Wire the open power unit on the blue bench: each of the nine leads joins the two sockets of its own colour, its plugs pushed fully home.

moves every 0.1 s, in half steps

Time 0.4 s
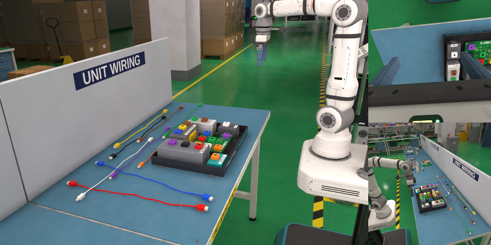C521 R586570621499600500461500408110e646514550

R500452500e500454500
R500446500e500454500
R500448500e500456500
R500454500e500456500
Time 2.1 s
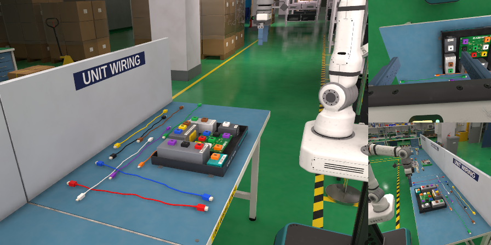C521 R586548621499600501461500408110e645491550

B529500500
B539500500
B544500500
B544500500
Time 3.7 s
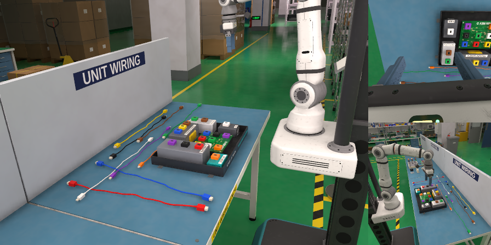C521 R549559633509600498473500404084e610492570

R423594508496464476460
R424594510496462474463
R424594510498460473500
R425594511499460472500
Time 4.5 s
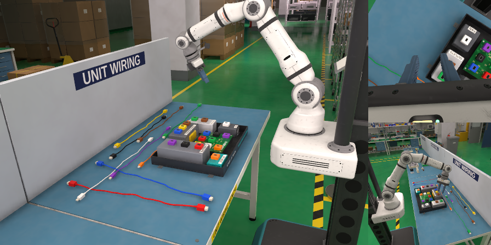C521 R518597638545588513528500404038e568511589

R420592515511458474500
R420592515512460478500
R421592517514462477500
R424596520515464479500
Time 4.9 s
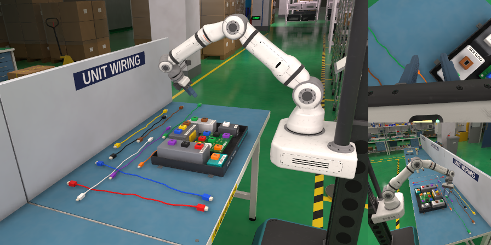C521 R502616641553578534554499416038e548529590

R431598522514466481500
R447600524514468486500
R466598527513474488500
R487582527508484494500
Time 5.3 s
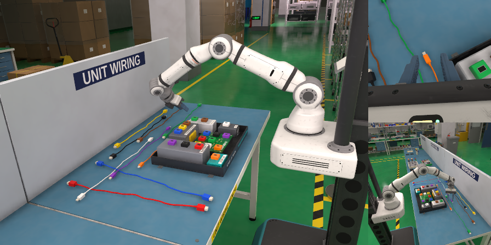C521 R491636646553567552570499429038e535548590

R505562524504492498500
R511532515
hold
hold
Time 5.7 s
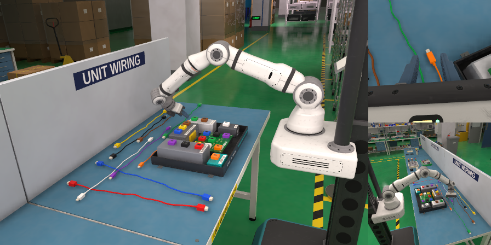C521 R492644649552566555573500432038e533553591

hold
hold
hold
R511514511500500500497
R521530520
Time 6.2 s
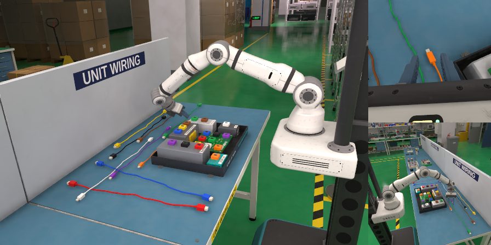C521 R492645649552566555573500431038e533553592

R524544522
R518544518
R511538511
R507528506
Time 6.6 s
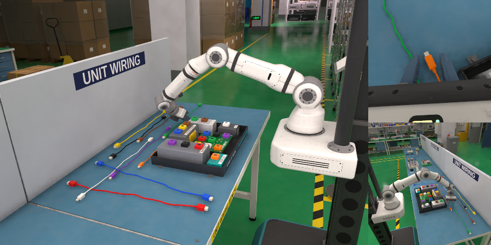C521 R496654653552566555573500431035e533557595

R501514502
hold
hold
R500506500498498501465
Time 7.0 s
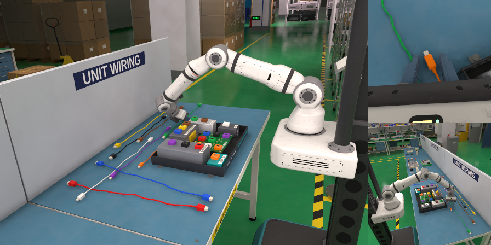C521 R496655653552565555573500431035e533558595

hold
hold
hold
hold
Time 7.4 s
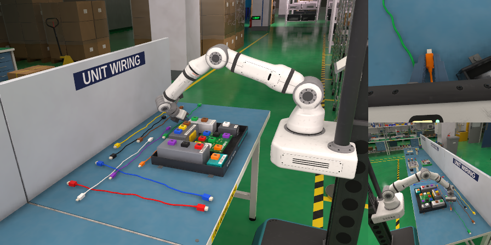C521 R496655653551566556573501432013e533557595

hold
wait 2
R501470497502504506500
R503434492508510514500
R516402472519526531500
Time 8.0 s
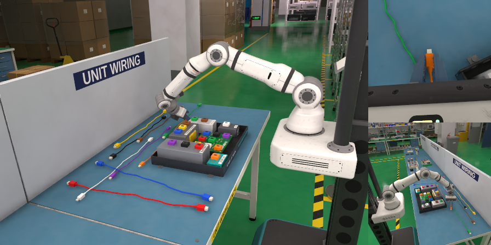C521 R496649653550567556571505430013e535552594

R535402443530542542500
R549416419534552547500
R559434407535558548500
R562450403537560548500
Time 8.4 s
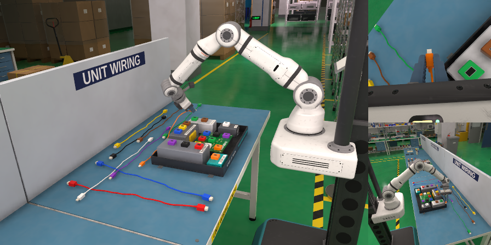C521 R505632639546569555539540417013e544531585

R561460401537560548500
R559468400537558548500
R557472401536558550500
R552476401536558550500
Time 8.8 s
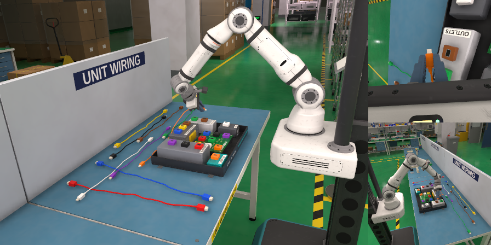C521 R515626622545570555494564423013e554518574

R550482400536558550500
R546488397534556551500
R544492396535554553500
R539496393533552554500
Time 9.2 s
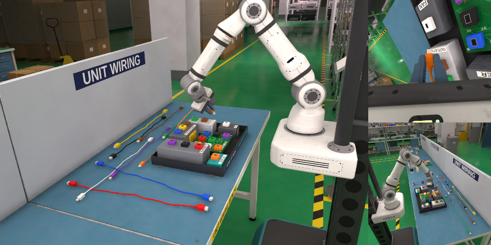C521 R526623599540573556440567456013e562510563

R533500389531552554500
R521500383528550558500
R511500379527548560500
R493502373522548564500
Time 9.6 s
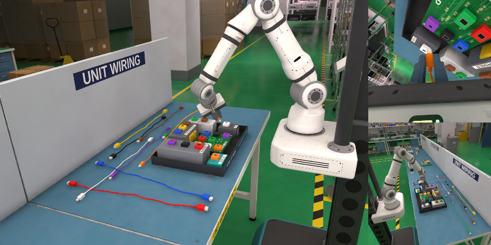C521 R530622576530575559409541495013e569506551

R481510374518548564500
R476532389515548557500
R480556415513546542500
R492568460511534521500
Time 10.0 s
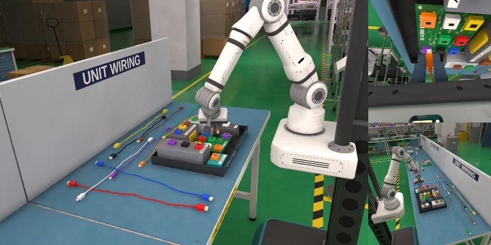C521 R527628554521577560404503529013e567509539

R503562497508520503500
R507538512505510496500
hold
R500500500
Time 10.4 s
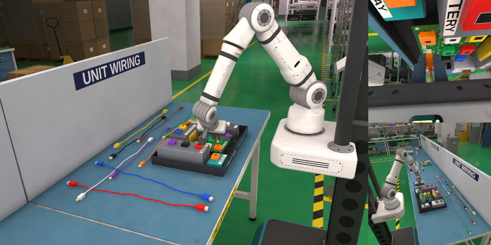C521 R527637554526575561408501539013e560515537

hold
hold
R501510497
R501520497499500503500
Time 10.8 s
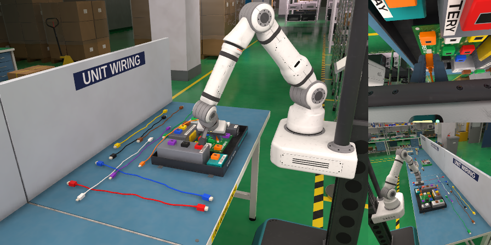C521 R527637554526575561408501539013e559515536

R501524497
R499520498
R500518500
R500516500
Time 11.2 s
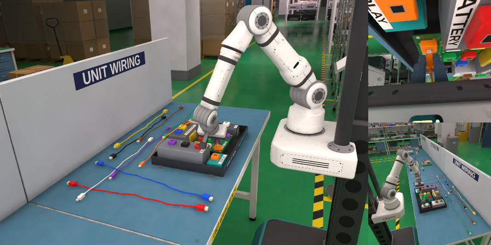C521 R527641553525575561408500539013e557518535

R500512500
hold
R500508500
hold
hold
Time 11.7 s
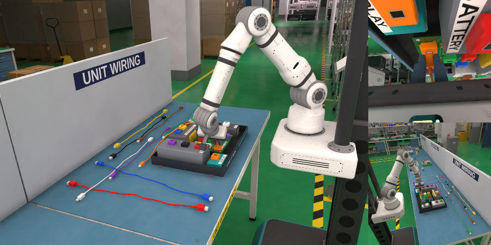C521 R527642553525575561408500539013e556518535

R500514500
R500520500
R500520500
hold
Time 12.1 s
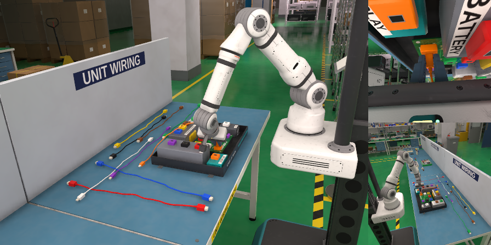C521 R527643553526575561408500539013e556519534

R500508500
R500502500
hold
hold
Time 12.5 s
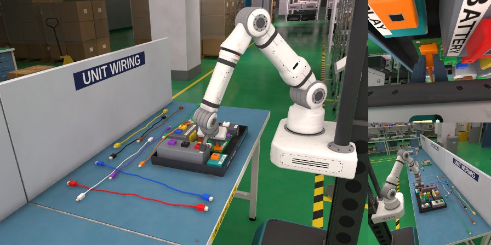C521 R527643553525575561408500539013e556519535

hold
R500500500500500500500
hold
hold
hold
R500500500500500500517
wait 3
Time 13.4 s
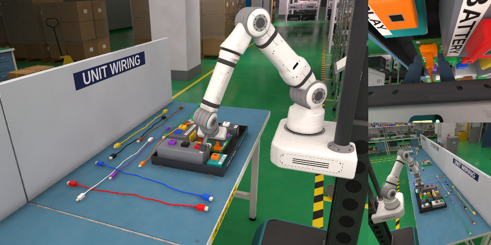C521 R527643553525575561408500539030e556519535

R499498498
R495480487
R487454473498498501500
R481422464487498505500
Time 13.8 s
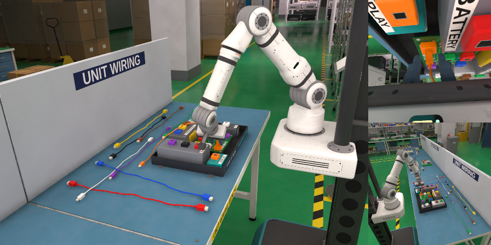C521 R526639551525575561408500538030e558517534

R477400464474498511508
R473388487465500514500
R470390512461500516500
R457412548457498516500
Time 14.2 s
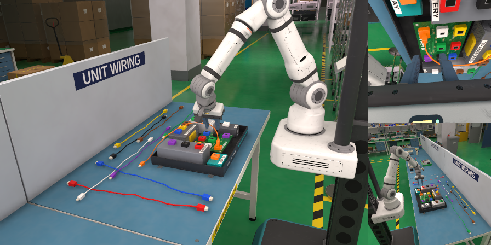C521 R521618547517589543407500537038e575503545

R443440573455496516500
R432470593453498517500
R427488597452498520500
R428496599450498520500
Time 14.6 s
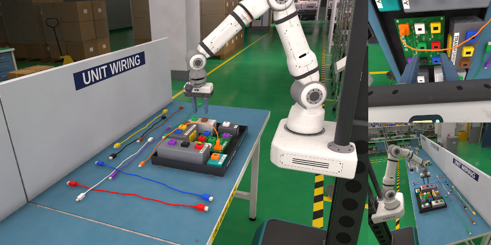C521 R508609564505599512407500536038e582499559

R428498599449496519500
R425504598449496519500
R427508597447496519500
R429518596447498519500
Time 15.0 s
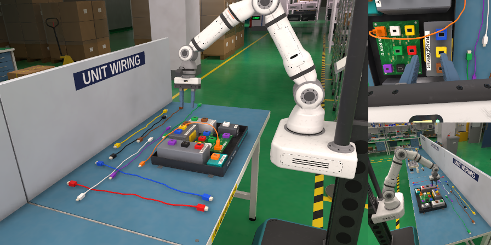C521 R494610584492597476406500534038e574504575

R430526593449498519500
R432542588451496518500
R437554584453496517500
R441568578455498516500
